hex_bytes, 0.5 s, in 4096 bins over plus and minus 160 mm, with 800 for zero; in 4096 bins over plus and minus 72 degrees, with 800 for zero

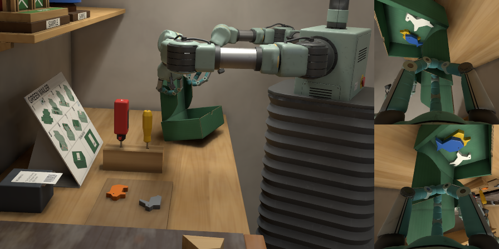R 39 380 1980, -47 83 -31, 3 -33 -94, 2, tips 0 -7 141, 6 1 140, -10 8 146. L -51 381 1807, -2 83 56, -79 34 -52, 2, tips 0 7 142, 8 2 140, -6 -8 144. Base. Camera 1438, 1 27 96, 100 -5 0

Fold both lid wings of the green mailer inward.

89A6ED7297CD8113B6FFF8007478708C387389472A87B8AD88F903730828816C4CFFF8008A68608D17CC88D71C7148F0800800800
